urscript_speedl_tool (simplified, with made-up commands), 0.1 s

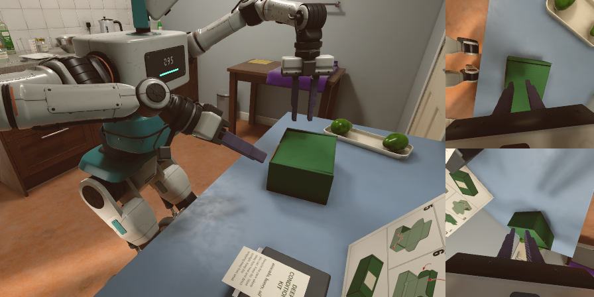R 78 292 507, 81 56 18, -40 32 86, 26. L 234 276 707, 6 100 -6, 99 -6 -11, 33. Base. Camera 438, 0 48 88, 100 -1 0

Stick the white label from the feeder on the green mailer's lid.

right: speedl(in_tool([0.005, 0.016, -0.014, -0.02, -0.06, -0.16]), a=5)
right: rq_move(203)
left: speedl(in_tool([0.002, 0.015, -0.004, -0.07, -0.02, -0.16]), a=5)
left: rq_move(207)
set_base([0.000, 0.000, 0.00])
